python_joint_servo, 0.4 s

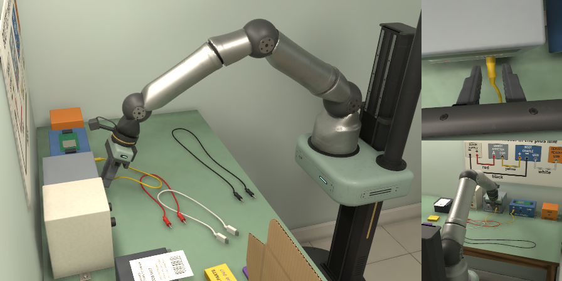R joints -5 50 -7 73 9 32 -4, 771 14 50, 42 0 -91, 0 -100 0, 26. Torso joints 473. Base. Camera 874 1077 743, -31 -82 -48, -94 33 4
arm.servo_j([-0.093, 0.877, -0.123, 1.279, 0.149, 0.557, -0.072])
arm.gripper.move(0.026)
torso.move(0.473)
base.move(0.000, 0.000, 0.000)

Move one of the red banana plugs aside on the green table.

arm.servo_j([-0.089, 0.866, -0.117, 1.293, 0.149, 0.553, -0.082])
